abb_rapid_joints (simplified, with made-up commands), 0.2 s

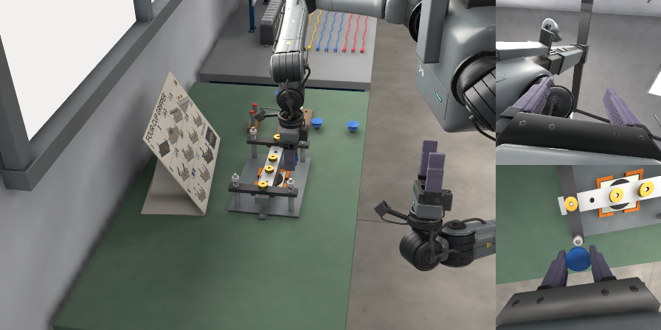R joints 93 33 -112 114 -71 -6 5, 401 -148 181, 0 0 -100, -26 -96 0, 40. L joints -42 8 16 133 6 95 24, 176 293 479, -10 -30 95, 20 93 32, 94. Torso joints 568. Base. Camera 585 1337 1191, -4 -83 -56, -100 7 -4
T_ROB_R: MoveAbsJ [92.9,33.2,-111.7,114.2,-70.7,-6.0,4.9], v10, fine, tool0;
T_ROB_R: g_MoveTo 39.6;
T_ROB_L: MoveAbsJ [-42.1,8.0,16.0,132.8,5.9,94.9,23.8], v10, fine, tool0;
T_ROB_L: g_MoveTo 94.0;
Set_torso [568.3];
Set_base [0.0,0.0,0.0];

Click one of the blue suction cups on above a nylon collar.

T_ROB_R: MoveAbsJ [91.3,32.8,-112.4,113.0,-69.6,-7.4,3.9], v80, fine, tool0;
T_ROB_R: g_MoveTo 29.7;
Set_base [0.1,-0.1,0.0];
